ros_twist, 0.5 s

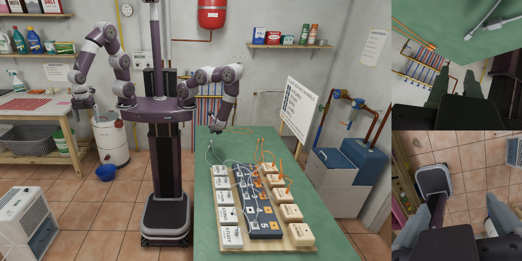R 285 -324 318, 0 0 -100, 0 -100 0, 94. L 46 364 134, -74 -8 -67, 30 -93 -22, 27. Base. Camera 1301 241 823, -88 0 -48, -1 100 1

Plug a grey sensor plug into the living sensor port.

right_twist: {linear: {x: 0.000, y: 0.001, z: 0.000}, angular: {x: 0.00, y: 0.00, z: 0.00}}
right_gripper: {position: 0.094}
left_twist: {linear: {x: -0.015, y: -0.013, z: -0.145}, angular: {x: -0.44, y: 0.16, z: -0.15}}
left_gripper: {position: 0.027}
cmd_vel: {linear: {x: 0.000, y: 0.000}, angular: {z: 0.000}}
